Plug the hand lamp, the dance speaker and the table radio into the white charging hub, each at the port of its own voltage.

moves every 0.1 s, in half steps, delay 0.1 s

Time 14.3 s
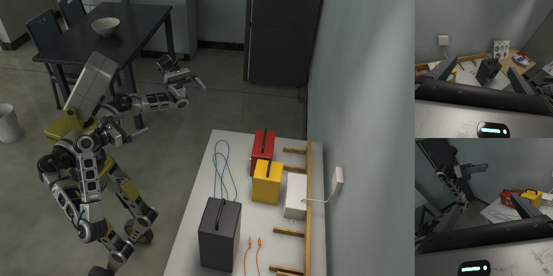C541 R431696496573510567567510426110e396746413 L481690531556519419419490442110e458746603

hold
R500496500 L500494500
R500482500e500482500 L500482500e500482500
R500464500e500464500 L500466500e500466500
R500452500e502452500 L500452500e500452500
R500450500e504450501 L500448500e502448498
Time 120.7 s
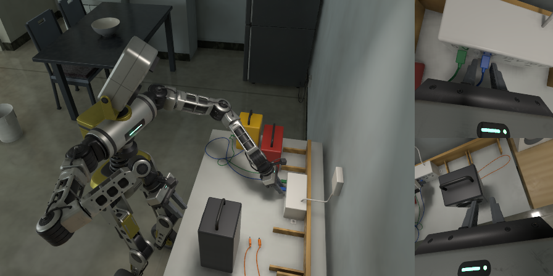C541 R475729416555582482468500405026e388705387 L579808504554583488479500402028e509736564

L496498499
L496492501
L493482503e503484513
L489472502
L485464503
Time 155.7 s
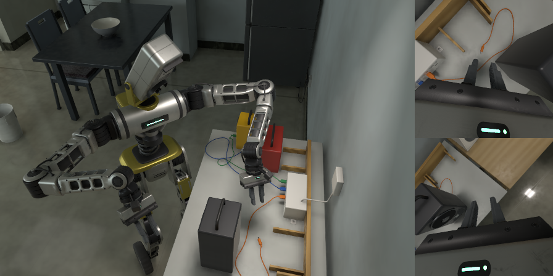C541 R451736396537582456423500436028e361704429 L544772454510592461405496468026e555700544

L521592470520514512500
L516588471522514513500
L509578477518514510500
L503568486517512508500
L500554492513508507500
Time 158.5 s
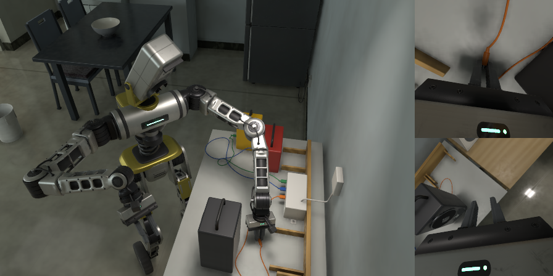C541 R451736396537582456423500436028e361704429 L546817445499599486402497481011e543726515

L500482500
L500470500
R502500502 L500460500498502502500e511468506
R505504513502498498500 L502456502493514503500e518468522
R513506525507496497500 L502458509489526504500
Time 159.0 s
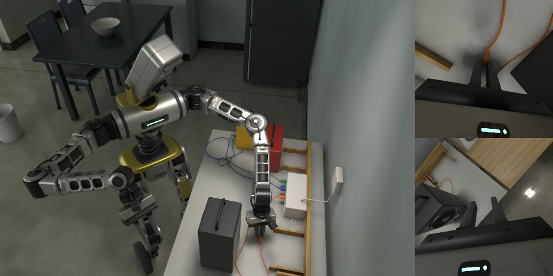C541 R451736397537582456423500436032e361705429 L546810445499599484402496483011e545721516

R516510534509494498500 L498466518485532503500
R517516538509492496500 L493472525483534503500
R516522542511492496500 L486478530483534503500
R515526546513492495500 L483482533484532501500
R515532548513490495500 L481484533482532498500
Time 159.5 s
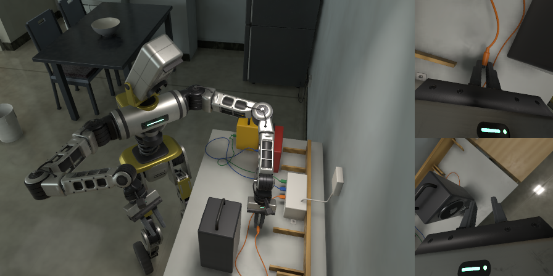C541 R456740406542584466427509432032e361706429 L544802451490596472401494513011e552717529

R511538547515490495500 L477486532482532498500
R511538547516490493500 L474486529482532498500
R513538548516490493500 L472486527482532498500
R517536548515490495500 L467486522482532496500
R521534549515490495500 L462486517482532496500
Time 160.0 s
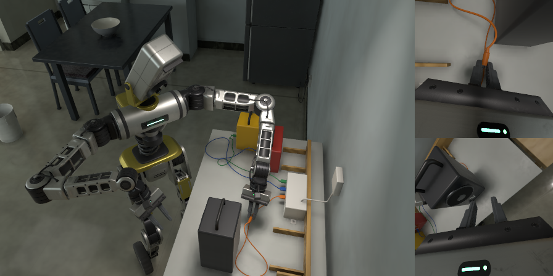C541 R459750419549585482435522427032e360711429 L538798459482590460409501543011e556716544

R523532550514490493500 L459486512481530494500
R523530550514490493500e507512497 L458486508481530494500
R523528550516488493500 L456488503481530494500
R524528550516488493500 L455490501481530492500
R522530551516488493500 L453490499479530492500e501498506
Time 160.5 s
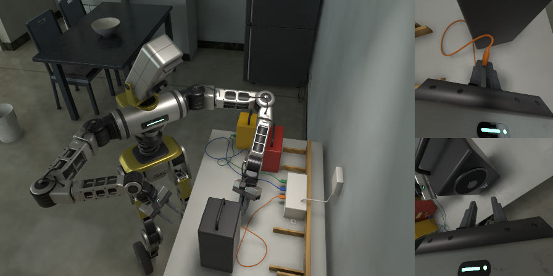C541 R465759433556583499444536425032e363715428 L527794461475583451426516565011e557717551

R518528553514488491500 L453492499479530492500
R516530552514490491500 L453492499480530490500
R514530550516490493500 L453494501480528488500
R515530548516488493500 L453496503480528488500
R515530544514488493500 L453496503480528488500
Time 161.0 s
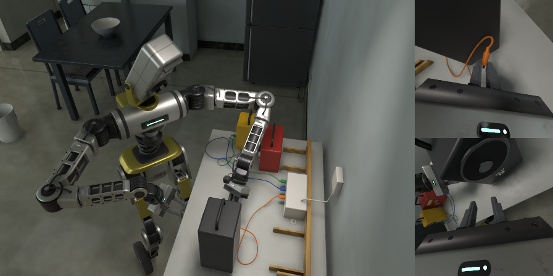C541 R470767447561578516455550426032e365722428 L514792461468576443448536578011e557718552

R516530540512490492500 L453494503480528488500
R517530534512492492500 L453492501480528488500
R517528528511492494500 L453492501478526485500
R518524524509492496500 L455490501478526485500
R516520520509492496500 L455488501478526485500
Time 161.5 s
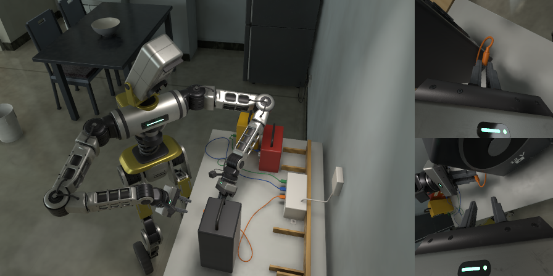C541 R475774456563571530465561429032e368729429 L501790462462569438474556579011e556721551

R515518517509494496500 L455484499478526485500
R514516511507496495500 L458482497480522486500
R513512509505496497500 L466482497482520488500
R507506506 L480490500489512492500
L494496501496504497500
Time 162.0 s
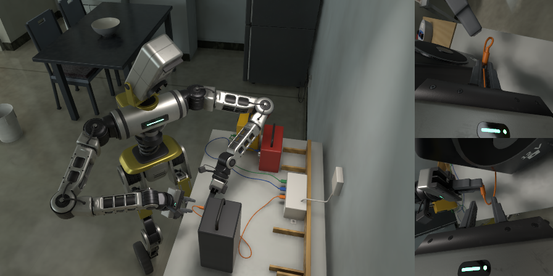C541 R478778460564567537470566431032e372734429 L491787461458563435497571571011e556725550

Le500496498
hold
L500500498
R502502500500500500486
R511512506 L500500500
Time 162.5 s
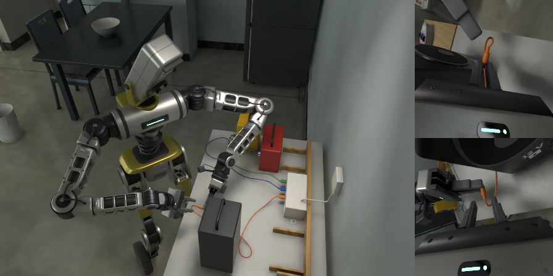C541 R479779460564567538470566431031e372734429 L490786461457563435499572570011e556724549

R520524512
R525528515
R523524515
R520522512e525506499
R516518511
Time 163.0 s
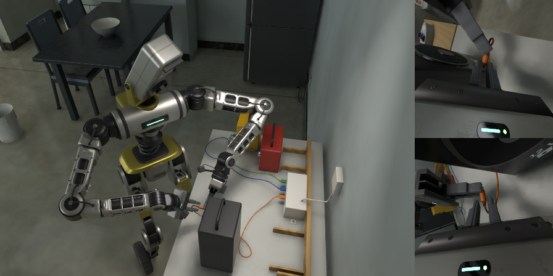C541 R483784463564567538471566431018e378737429 L491786461457563435499572570011e556724549

hold
hold
R500500500
hold
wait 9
R500500500500500500482
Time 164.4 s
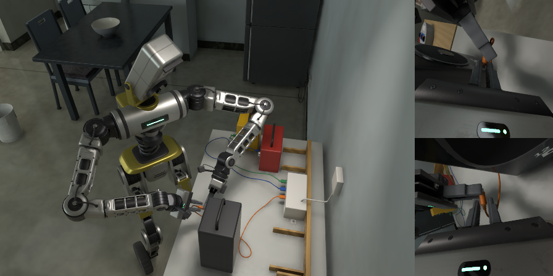C541 R486786464564567538470566431018e381738429 L491786461457563435499572570011e556724549

hold
hold
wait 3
L500500500500500500515
hold
hold
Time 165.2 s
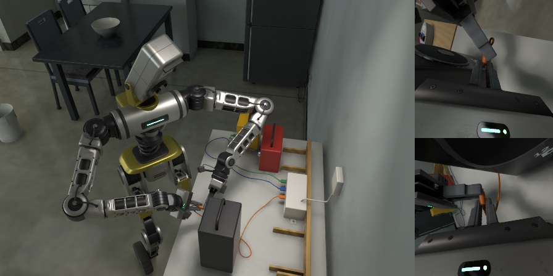C541 R486786464564567537470566431010e381738429 L491786461458563435499572570020e556724549

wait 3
L502498502
L505494507
L507486514
L512480521
L519474528
